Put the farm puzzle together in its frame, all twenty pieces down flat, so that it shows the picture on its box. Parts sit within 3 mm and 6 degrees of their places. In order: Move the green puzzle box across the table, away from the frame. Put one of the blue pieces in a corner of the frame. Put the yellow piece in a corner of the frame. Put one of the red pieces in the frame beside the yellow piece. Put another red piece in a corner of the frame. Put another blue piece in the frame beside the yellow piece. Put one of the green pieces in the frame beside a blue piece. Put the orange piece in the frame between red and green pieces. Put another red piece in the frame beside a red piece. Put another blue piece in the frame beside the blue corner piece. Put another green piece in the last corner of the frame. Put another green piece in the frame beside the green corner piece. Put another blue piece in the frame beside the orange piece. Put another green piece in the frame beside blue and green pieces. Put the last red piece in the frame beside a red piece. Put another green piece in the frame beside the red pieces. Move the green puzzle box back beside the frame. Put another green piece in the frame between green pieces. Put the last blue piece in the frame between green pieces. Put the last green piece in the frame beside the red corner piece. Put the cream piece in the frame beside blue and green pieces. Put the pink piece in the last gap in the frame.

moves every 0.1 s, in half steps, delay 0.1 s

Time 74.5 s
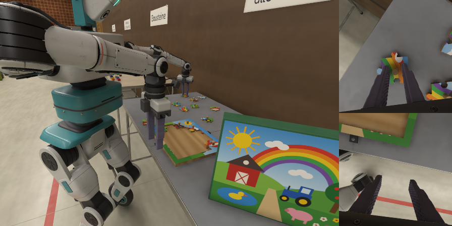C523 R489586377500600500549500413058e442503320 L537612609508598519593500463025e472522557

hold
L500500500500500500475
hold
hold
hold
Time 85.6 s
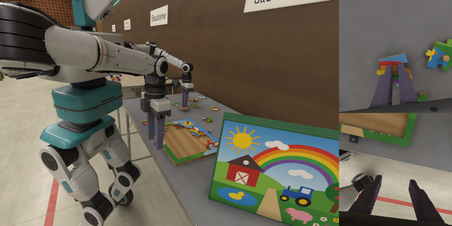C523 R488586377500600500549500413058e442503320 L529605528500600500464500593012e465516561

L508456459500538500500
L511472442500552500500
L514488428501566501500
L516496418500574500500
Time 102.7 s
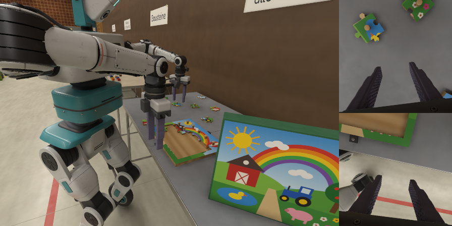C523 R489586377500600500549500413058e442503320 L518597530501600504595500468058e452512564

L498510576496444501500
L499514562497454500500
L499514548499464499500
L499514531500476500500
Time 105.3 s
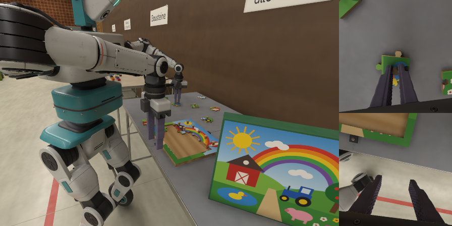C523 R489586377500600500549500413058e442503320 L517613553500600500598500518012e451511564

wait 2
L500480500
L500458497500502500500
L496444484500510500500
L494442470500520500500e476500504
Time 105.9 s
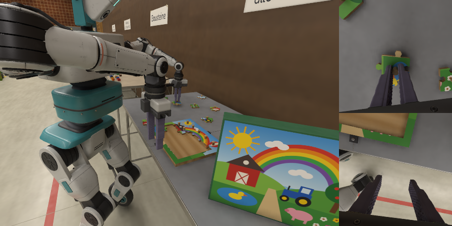C523 R489586377500600500549500413058e442503320 L517606552500600500599500517012e448510565

L490456449500534500500
L487476426500548500500
L484492408500562503500
L483498395499570501500
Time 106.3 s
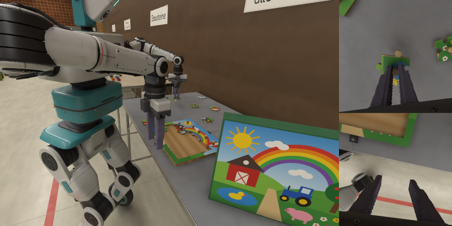C523 R488586377500600500549500413058e442503320 L514598539501600500599499486012e448511565

L480500389499572501500
L478500391499574501500
L480500389499574501500
L480500389500572500500
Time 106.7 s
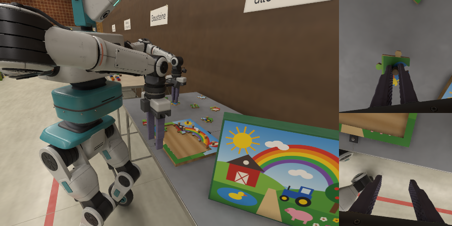C523 R489586377500600500549500413058e442503320 L510598514500600500575500434012e458514563

L480500389499572499500
L478500391499572501500
L481500391499572501500
L481502391499572501500e590534444
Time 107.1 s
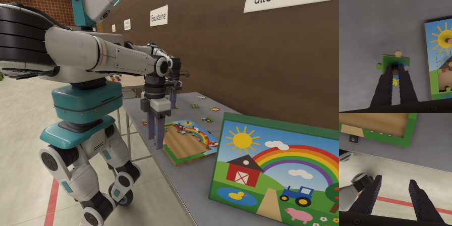C523 R488586377500600500549500413058e442503320 L505598490500600501528501404012e476522555

L480500389499572501500e592532428
L480500389500574500500e591530416
L478502391500574500500
L481502393497570500500
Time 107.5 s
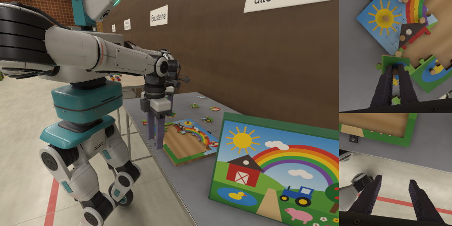C523 R489586377500600500549500413058e442503320 L501598465500600501471501404012e497529536

L482506401497564500500
L485510412499558499500
L487516429500546500500
L490520446499536501500
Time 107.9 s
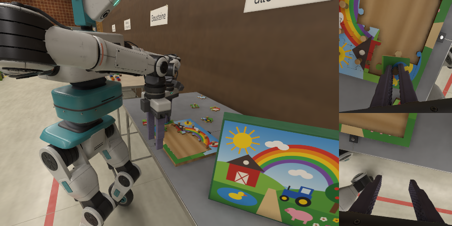C523 R489586377500600500549500413058e442503320 L497600444500600501430501429012e507534516

L492518463497524500500
L496516479497514500500
L497520491
L499524499
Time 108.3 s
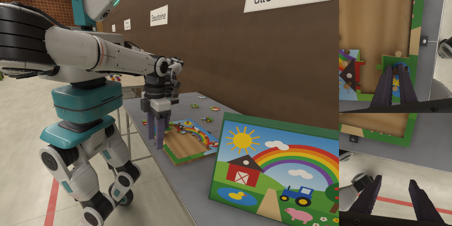C523 R488586377500600500549500413058e442503320 L496604437500600500419500441012e508537511

L500518500500500500500
L500510500
L500506500
L500502500
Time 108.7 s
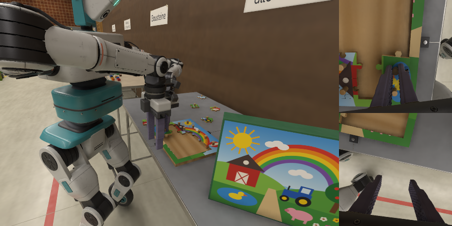C523 R489586377500600500549500413058e442503320 L496608437500600500419500441012e508538511

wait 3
L500502500
L500504500
L500506500
L500508500
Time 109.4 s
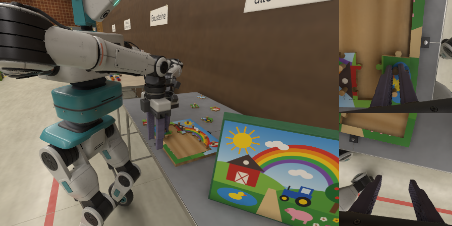C523 R489586377500600500549500413058e442503320 L496608437500600500419500441012e508538511

L500510500
L500510500
L500510500
L500508500
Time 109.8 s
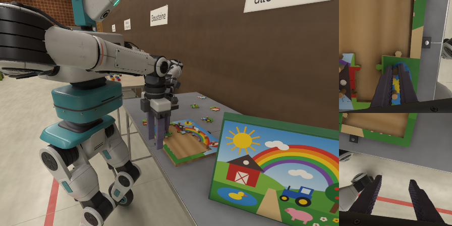C523 R489586377500600500549500413058e442503320 L496611437500600500419500441012e508539511

L500502500
L500500500500500500518
hold
hold
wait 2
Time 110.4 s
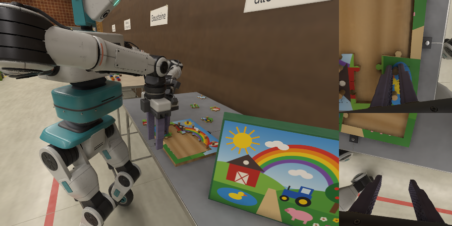C523 R489586377500600500549500413058e442503320 L496611437500600500419500441025e508540511

hold
hold
hold
R488500487 L500474500
R471500472 L501450501500498500528
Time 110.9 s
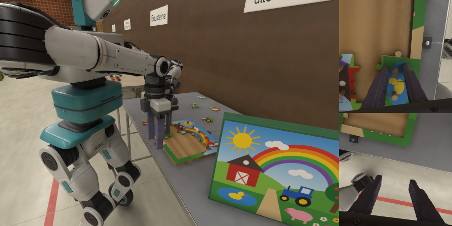C523 R487586376500600500549500413058e441503319 L496609437500600500419500441030e508539511

R451500455 L508442514500492500500
R436500439 L515448533500482500500
R428500431 L526464556500468500500
R428500431 L537482576500456500500
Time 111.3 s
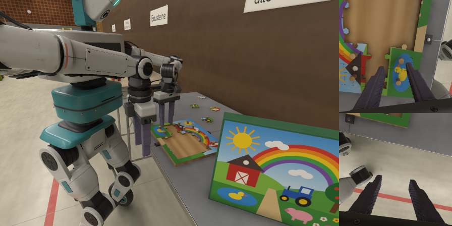C523 R474586364501600500549500413058e425504308 L500598444500600500429500430058e506533519

R439500442e417504466 L546494594501444501500
R453500454e435504479 L553498607501436501500
R468500470e458504488 L556500613501434499500
R481500483 L556500613501434499500
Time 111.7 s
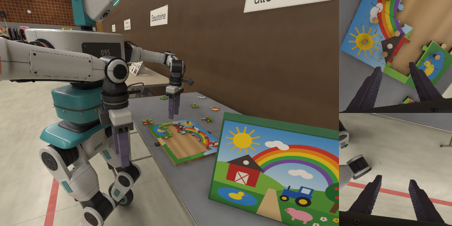C523 R463586353501600500549500413058e409506302 L511597467500600500468500405058e493528540

R492500491 L557500614501434501500
L558502613501434501500
R500500500 L556502613501434499500
L556500613501434499500
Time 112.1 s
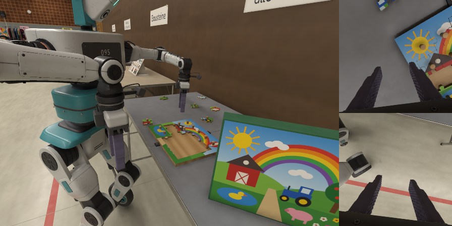C523 R462586352500600500549500413058e407506302 L522597489499600500514500401058e482524551

L556498613501434499500
L556500613501432499500
L557502614501432499500
L557502612501436499500
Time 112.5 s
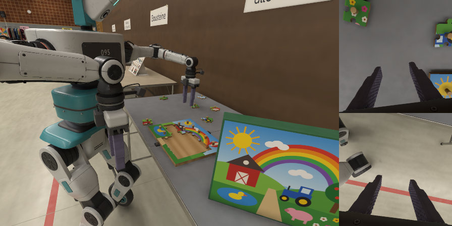C523 R462586352500600500549500413058e408506302 L536597518500600499567500426058e472520557

L550504602501442499500
L543508589501448499500
L535512572503458500500
L529516553503468500500
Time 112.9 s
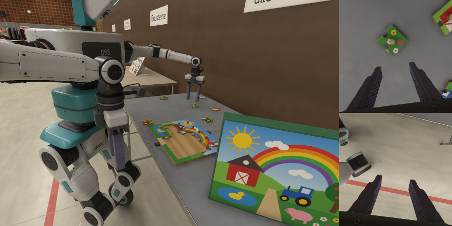C523 R462586352500600500549500413058e408506302 L545599538500600499591500458058e474520557

L519516534501478499500
L511514520501488499500
L507508510501494499500
L503502503
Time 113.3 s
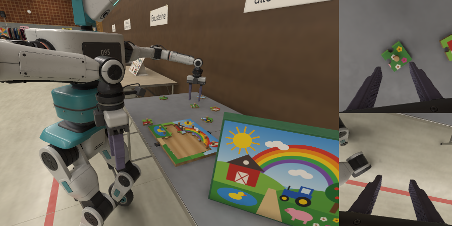C523 R462586352500600500549500413058e408506302 L548602544500600500595500470058e475521556

hold
hold
L503512506500500500467
L507526510
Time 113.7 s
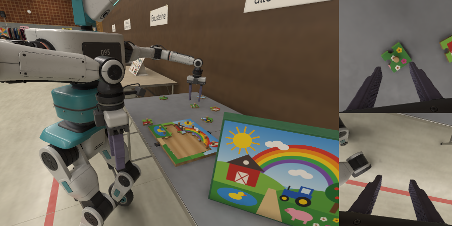C523 R462586352500600500549500413058e408506302 L549602545500600500595500470058e475522555

L508534509
L508536509
L504530507
L501524504
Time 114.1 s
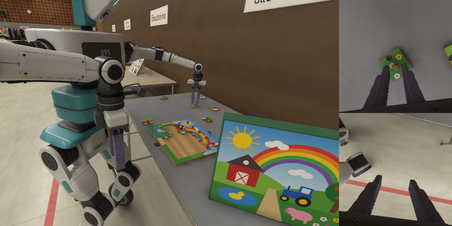C523 R462586352500600500549500413058e408506302 L550610547500600500595500470025e478524554

L501516501
L500510500
L500504500
hold
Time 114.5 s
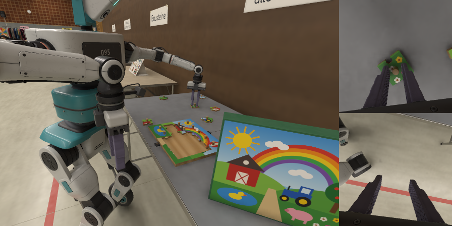C523 R462586352500600500549500413058e408506302 L550612547500600500595500470025e478525554

L500500500500500500475
hold
hold
hold
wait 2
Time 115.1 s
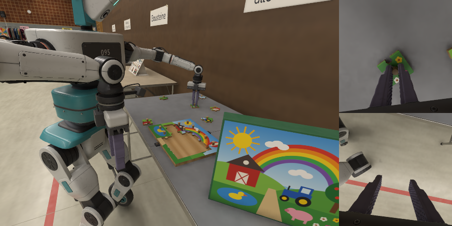C523 R462586352500600500549500413058e408506302 L550612547500600500595500470012e478525554

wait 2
L500480500
L500460497500502500500
L496446484500504500500
L492442469500508500500
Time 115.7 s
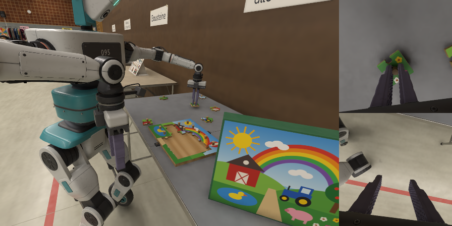C523 R462586352500600500549500413058e408506302 L550607546500600500595500469012e477523555

L487454446500514500500
L481474422499520501500
L477490403500524503500
L474496389499526501500
